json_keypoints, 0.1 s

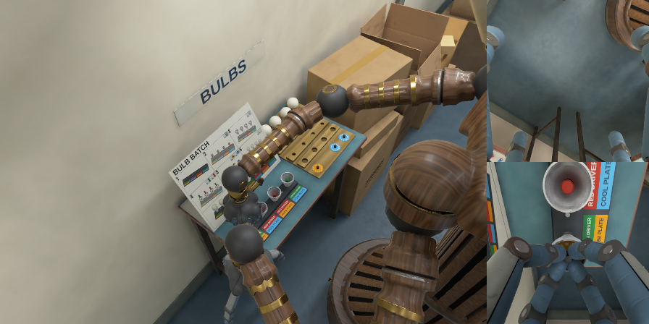R 551 351 84, 0 0 -100, -72 69 0, 10, tips 0 -17 176, 16 -3 179, 0 13 177, -13 -2 179. L 318 538 262, 0 0 -100, 0 -100 0, 195, tips 0 110 179, 110 0 179, 0 -110 179, -110 0 179. Base. Camera 52 723 1219, 48 -40 -78, -74 -66 -11
{"right": {"points": [551.0, 350.9, 204.5, 561.9, 340.6, 84.4, 540.2, 361.5, 84.5], "thumb": [0.0, -16.7, 176.0], "index": [16.3, -2.5, 178.6], "middle": [-0.2, 13.1, 177.3], "ring": [-13.3, -2.3, 178.6]}, "left": {"points": [318.4, 538.4, 381.6, 318.1, 430.5, 261.8, 318.1, 645.9, 261.5], "thumb": [0.0, 109.8, 178.8], "index": [109.8, 0.0, 178.8], "middle": [0.0, -109.8, 178.8], "ring": [-109.8, 0.0, 178.8]}, "base": [0.0, 0.0, 0.000]}

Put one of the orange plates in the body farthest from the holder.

{"right": {"points": [551.0, 351.1, 205.9, 563.1, 339.7, 85.9, 539.0, 362.8, 85.9], "thumb": [0.0, -18.0, 175.1], "index": [17.7, -2.5, 177.6], "middle": [-0.2, 14.1, 176.3], "ring": [-14.4, -2.3, 177.6]}, "left": {"points": [318.6, 538.5, 381.2, 318.4, 430.7, 261.3, 318.3, 646.1, 261.2]}, "base": [0.0, 0.1, 0.000]}
